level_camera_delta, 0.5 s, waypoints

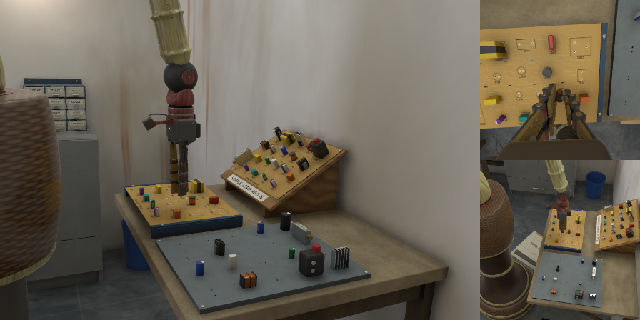R -139 334 1093, 1 100 -1, 41 -2 -91, 13. Camera 412, 1 23 97, 100 -4 0

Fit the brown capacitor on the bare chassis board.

R475519626502501501495
